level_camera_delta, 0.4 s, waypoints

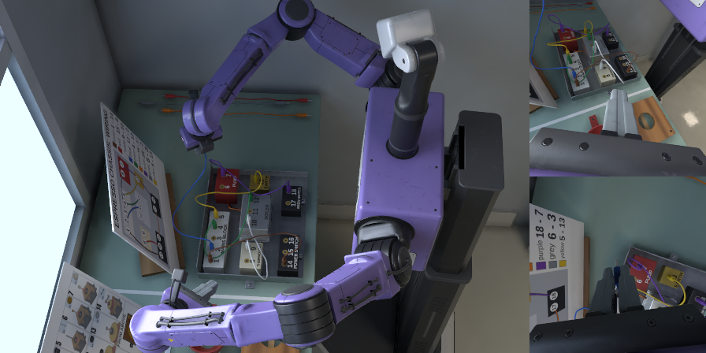R -212 1423 1061, -13 95 28, 91 0 42, 10. L -165 1387 648, 46 57 68, 83 0 -56, 0. Base. Camera 1624, -3 83 56, 100 3 0

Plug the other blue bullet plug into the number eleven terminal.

R536481465460461473490 L500500500500500500501 B500500500
